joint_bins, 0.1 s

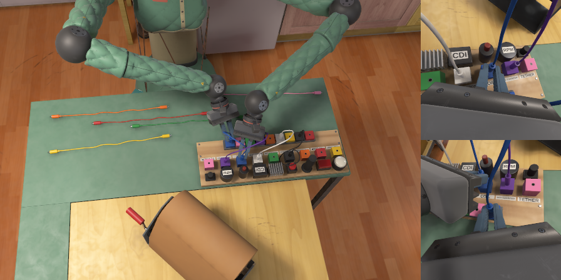R joints 112 12 -116 106 53 -57 94, 797 180 75, 68 22 -70, 31 -95 1, 12. L joints 104 53 -111 110 60 -43 53, 876 221 75, 67 -28 -69, -36 -93 3, 12. Torso joints 538. Base. Camera 1468 -4 1451, -43 7 -90, 11 99 2

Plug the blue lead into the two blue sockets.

127 128 127 127 127 129 129 1 127 128 128 128 126 129 129 1 129 128 128 128
